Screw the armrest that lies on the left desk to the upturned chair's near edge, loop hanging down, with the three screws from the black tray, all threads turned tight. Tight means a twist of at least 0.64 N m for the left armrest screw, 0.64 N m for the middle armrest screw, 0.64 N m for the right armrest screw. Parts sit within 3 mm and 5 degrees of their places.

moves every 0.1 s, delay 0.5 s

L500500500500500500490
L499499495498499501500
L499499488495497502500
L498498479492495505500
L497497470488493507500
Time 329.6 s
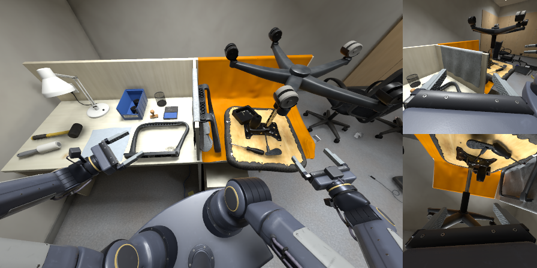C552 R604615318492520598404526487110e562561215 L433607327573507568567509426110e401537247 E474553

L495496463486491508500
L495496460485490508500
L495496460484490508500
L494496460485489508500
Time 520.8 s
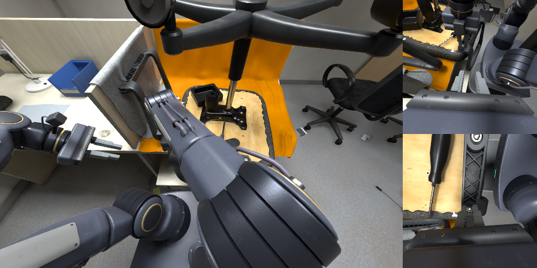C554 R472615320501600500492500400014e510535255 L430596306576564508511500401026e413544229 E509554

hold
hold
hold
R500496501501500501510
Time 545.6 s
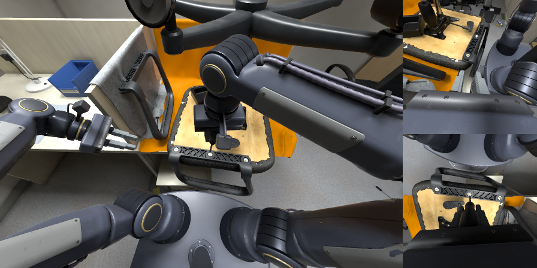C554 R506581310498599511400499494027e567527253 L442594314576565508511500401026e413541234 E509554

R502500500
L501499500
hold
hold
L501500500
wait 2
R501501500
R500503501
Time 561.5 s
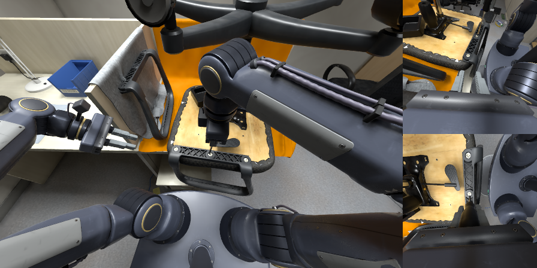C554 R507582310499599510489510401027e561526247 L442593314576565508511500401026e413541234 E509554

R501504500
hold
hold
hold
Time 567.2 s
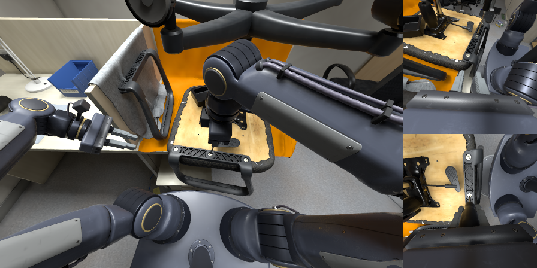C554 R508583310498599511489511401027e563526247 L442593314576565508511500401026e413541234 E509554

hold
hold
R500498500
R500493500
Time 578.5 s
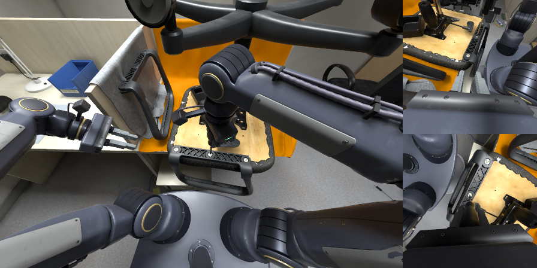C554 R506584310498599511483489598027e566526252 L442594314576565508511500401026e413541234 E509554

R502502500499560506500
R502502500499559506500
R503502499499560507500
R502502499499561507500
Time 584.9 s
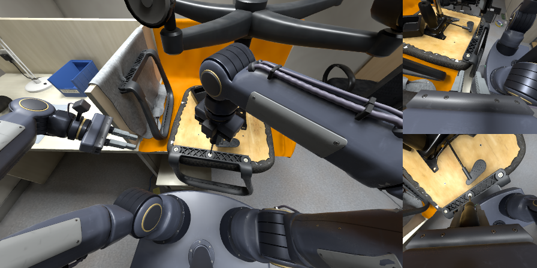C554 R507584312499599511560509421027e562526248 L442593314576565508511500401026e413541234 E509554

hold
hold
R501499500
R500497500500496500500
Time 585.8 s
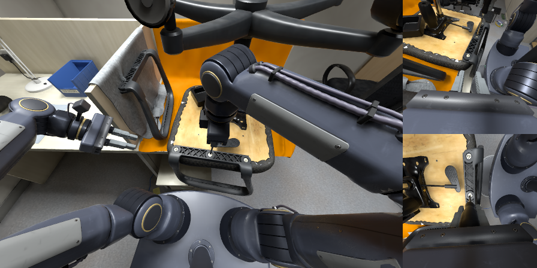C554 R507584311499599511490511401027e561526247 L442593314576565508511500401026e413541234 E509554

R499499499501442494500
R500500499501441495500
R500500500500442495500
R500500499500442494500
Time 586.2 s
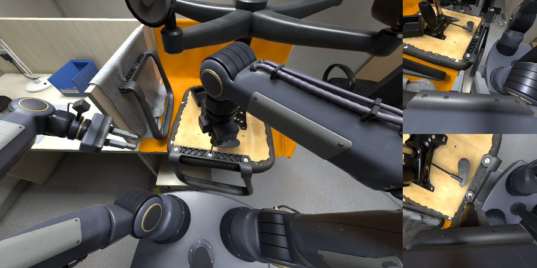C554 R507584311499599511556509417027e562526249 L442593314576565508511500401026e413540234 E509554

R498500499500442493500
R499500497501442493500
R500499497501441494500e501500500
R501499497500442494500
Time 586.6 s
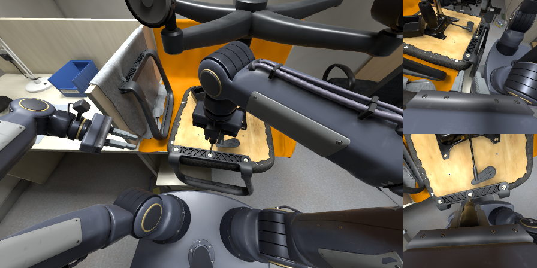C554 R507584311498599511599503490027e563526250 L442594314576565508511500401026e413541234 E509554

R500500498500443493500
R501500498500442493500
R503500499500441494500
R503500498501441494500
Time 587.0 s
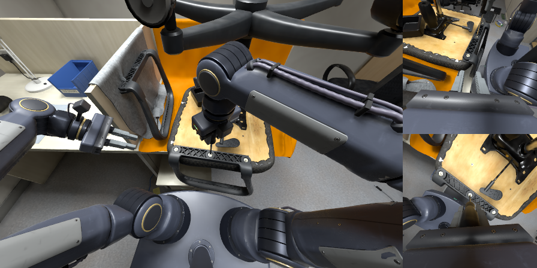C554 R506584311499599511570493571027e564526251 L442594314576565508511500401026e413541234 E509554

R503500498501442494500
R502499498501442493500
R502499499501442493500
R502499500501441493500
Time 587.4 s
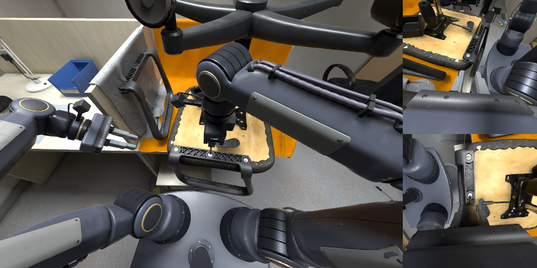C554 R506584310499599510489490599027e565526252 L442594314576565508511500401026e413541234 E509554

R502500500501446494500
R501502500501465496500e500500498
R501504499501492499500
R500503500500522502500
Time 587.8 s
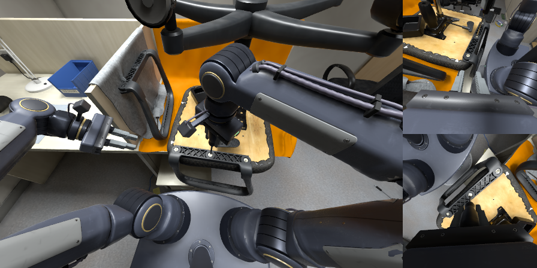C554 R506584310499599510416493554027e567527253 L442594314576565508511500401026e413541234 E509554

R501502501499546505500
R500502501499556506500
R500502500500559506500
R499502500500559505500
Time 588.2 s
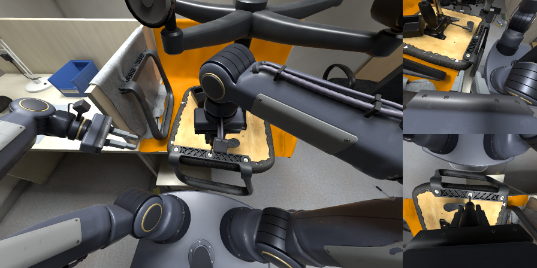C554 R507585310499599510400499495027e567527253 L442594314576565508511500401026e413541234 E509554

R499502502499559505500
R501502501499559506500e494499497
R501502502499558506500
R502502501499558506500
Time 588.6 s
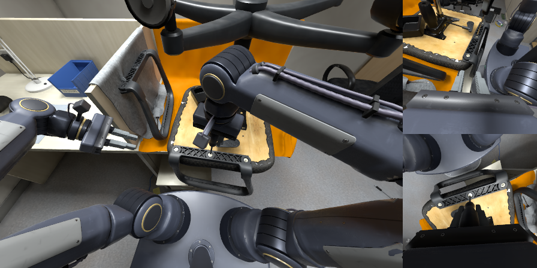C554 R506585310498599510418492556027e567527253 L442594314576565508511500401026e413541235 E509554

R502502501499559506500
R502502501499559506500
R502502501498560506500
R502502501498558506500
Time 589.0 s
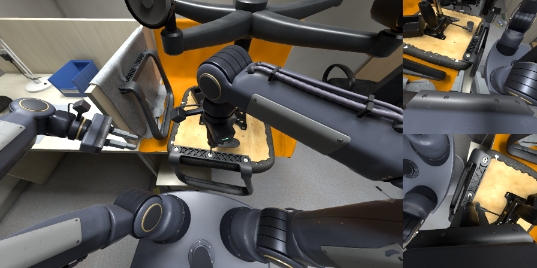C554 R506585310498599511491489599027e565526252 L442594314576565508511500401026e413541235 E509554

R502502500499558506500
R502502499499559506500e494499495
R502502499499556506500
R501502499499548505500
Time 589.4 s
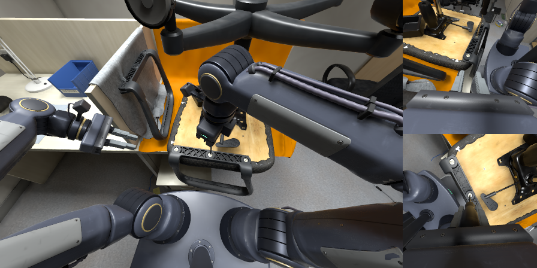C554 R506585311498599511570493571027e564526251 L442594314576565508511500401026e413541235 E509554

R501502501498539504500
R501502500499533504500
R501502499500531504500
R501502499500532504500
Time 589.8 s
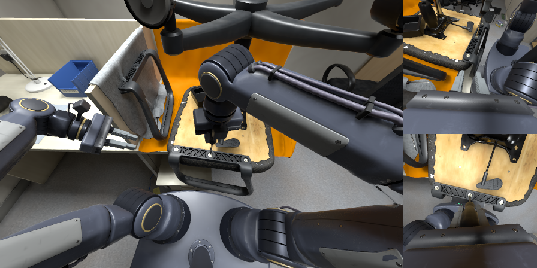C554 R506585312499599511600502493027e563526249 L442594314576565508511500401026e413541234 E509554

R501502500499531504500
R501502499500532504500
R501502499500531504500
R501502499500532504500
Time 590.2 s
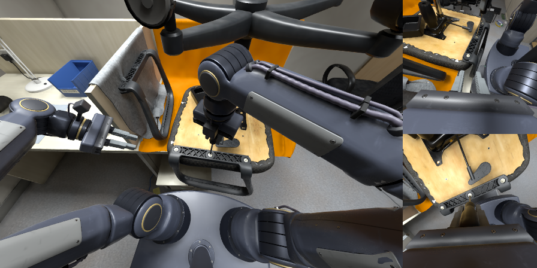C554 R507585312500599511580507440027e562526249 L442594314576565508511500401026e413541235 E509554

R501502499500532504500
R501502499500532504500
R501502499500530504500e497500496
R500502500500519502500
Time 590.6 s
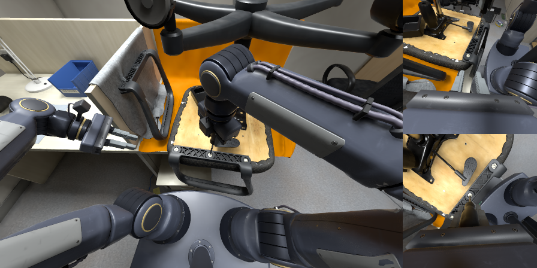C554 R507585311500599511545510411027e561526248 L442594314576565508511500401026e413541235 E509554

hold
hold
R501501501500501501500
hold
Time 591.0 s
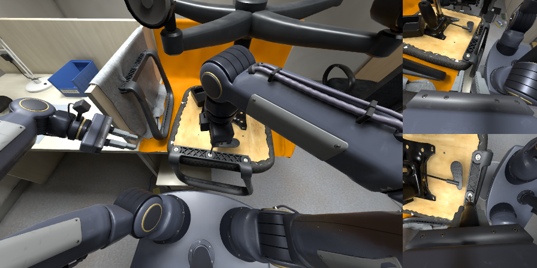C554 R507585311499599511499511401027e561526247 L442594314576565508511500401026e413541235 E509554

hold
R500499500
R500498499501496500500
R500498500501476498500
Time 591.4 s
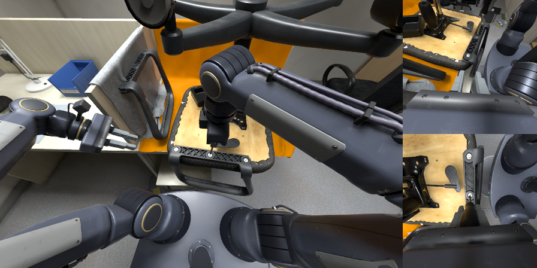C554 R507585311500599510489510401027e560526247 L442594314576565508511500401026e413541235 E509554

R499498500501454495500
R499499501501444494500
R500499502500443495500
R500499501500442495500
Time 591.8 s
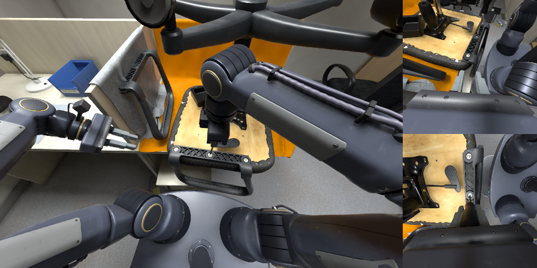C554 R507585311499599510489510401027e561526247 L442594314576565508511500401026e413541234 E509554

R499499499501440494500
R499500499501441494500
R499500500500441494500
R499500499500442494500e499500501
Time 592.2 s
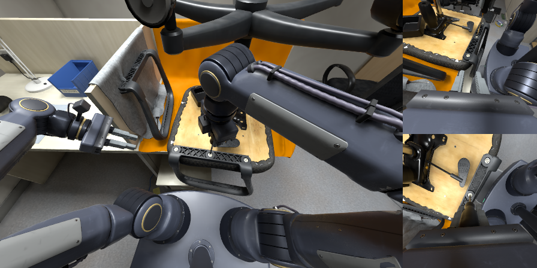C554 R507584311499599511554510417027e562526249 L442594314576565508511500401026e413541234 E509554

R500500497501441494500
R500500497501441494500
R499499498500442493500
R500499498500442493500
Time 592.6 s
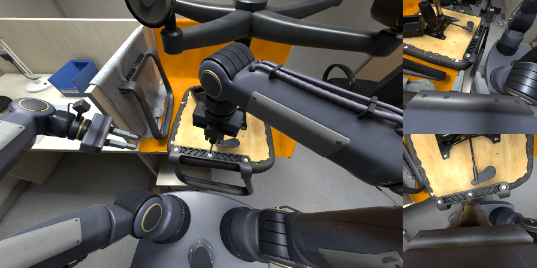C554 R506584312499599511599503490027e563526251 L442594314576565508511500401026e413541234 E509554

R500500498500441493500
R502500497501442494500
R502500497501442494500
R501499498500441493500
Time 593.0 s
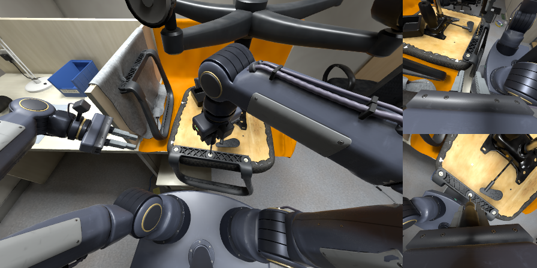C554 R506584311498599511571493570027e564526251 L442594314576565508511500401026e413541234 E509554

R502499499500441493500
R502500499501441493500e501500499
R503500499501442494500
R503499499501441494500
